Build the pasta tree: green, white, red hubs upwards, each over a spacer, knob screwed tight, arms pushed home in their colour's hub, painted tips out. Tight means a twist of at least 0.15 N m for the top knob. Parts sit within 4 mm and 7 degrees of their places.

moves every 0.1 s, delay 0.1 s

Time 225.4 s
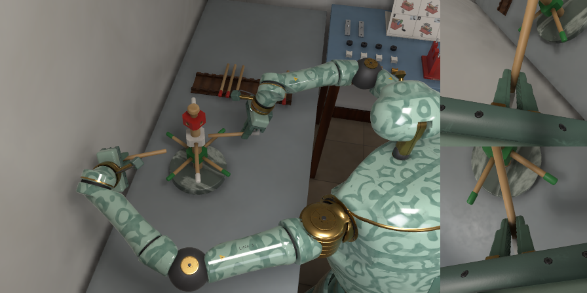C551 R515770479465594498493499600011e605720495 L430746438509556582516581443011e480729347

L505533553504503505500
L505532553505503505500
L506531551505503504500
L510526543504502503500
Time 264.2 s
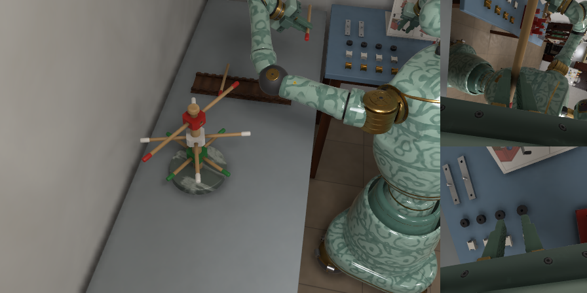C551 R683776626486592537594524477025e761721589 L574731567584554505554417489011e537730499

hold
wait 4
L500500500
hold
hold
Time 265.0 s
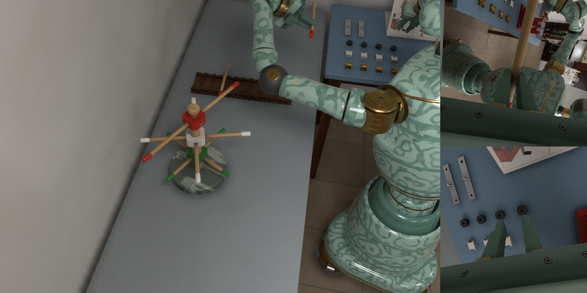C551 R683776626486592537594524477025e761721589 L576729567584554505554416489011e538729499

hold
B500500502
B502501508
B504503517
B505505527
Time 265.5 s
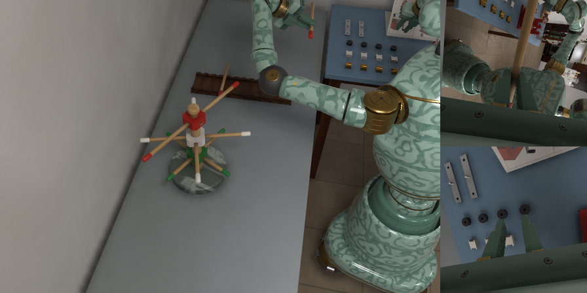C551 R680776626485592536595524479025e759721590 L575728565584554506554417490011e537729498

B506506536
B508507544
B509509551
B510510558
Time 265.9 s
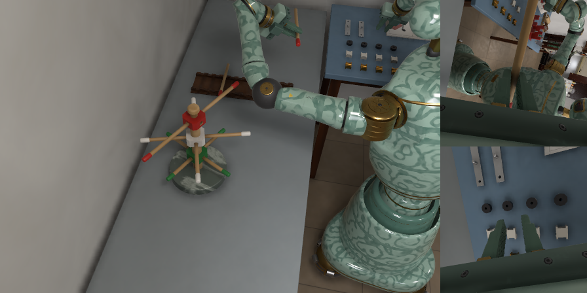C551 R658776627481592534597524491025e743721599 L560728554583554516555417496011e532729484

B511511563
B513512569
B513512573
L500500499 B513513576
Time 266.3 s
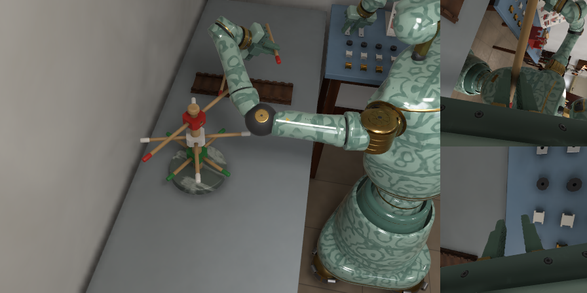C551 R620776622474592530597524510025e710721611 L539729530578554533555416507011e525729457

B514514578
B514514579
B514513579
B514513578
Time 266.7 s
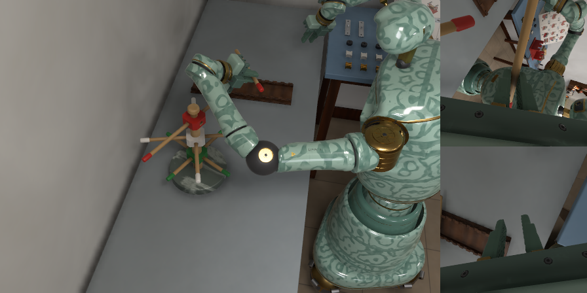C551 R577776606468592522591524533025e668721617 L520729497568554551551416520011e525730424

B513513575
B513513572
B512512568
B511511563
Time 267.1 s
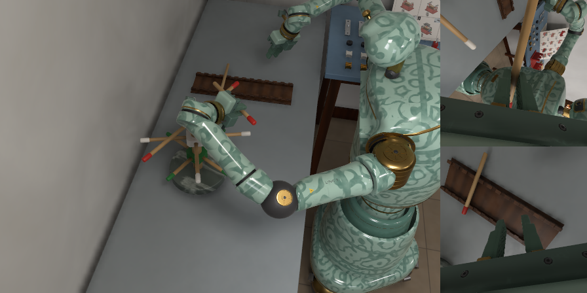C551 R541776581464592515581524553025e626721614 L511729463554554565545416531011e533730392

B510509557
B509508549
B508507541
B506506533
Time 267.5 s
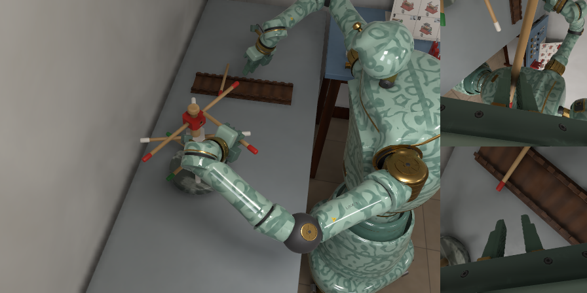C551 R519776559462592508571524566025e596721604 L509729437543554573539416539011e544730369

B504504525
B503502516
hold
hold
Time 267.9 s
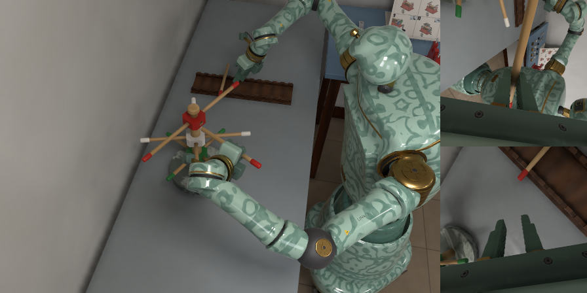C551 R512776549461592506567524571025e583721598 L510729427537554576536416541011e550730360

hold
hold
hold
hold
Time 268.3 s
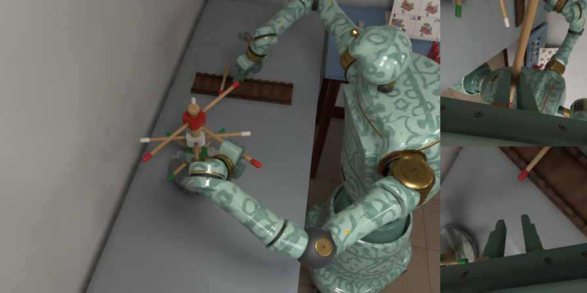C551 R512776549461592506567524571025e583721598 L510729427538554576537416541011e550730360

hold
R498504505498505498500
R495509512495511496500
R490518523492519493500
R485525532490527490500
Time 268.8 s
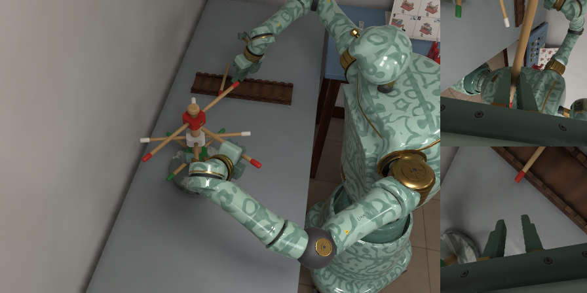C551 R511778552464593505573524564025e582721598 L510729427538554576537416541011e550730360

R483529537490532488500
R482530539491535487500
R483529538493535487500
R484526534495532488500e473501486
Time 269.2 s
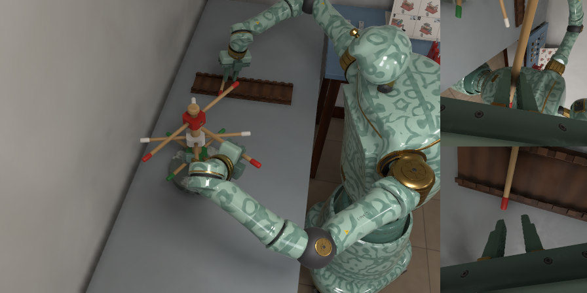C551 R503791568484599503597515520025e577723596 L510729427538554576537417541011e550730360

R488519525497523491500
R493511516499514495500
R498504507500507498500
R500500502
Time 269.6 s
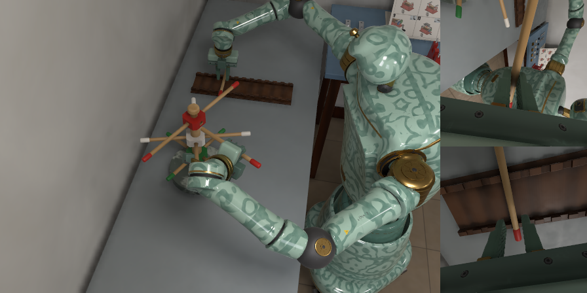C551 R498800580499600500599501483025e567725591 L510729427538554576537416541011e550729360

hold
hold
R500506500
R500514500
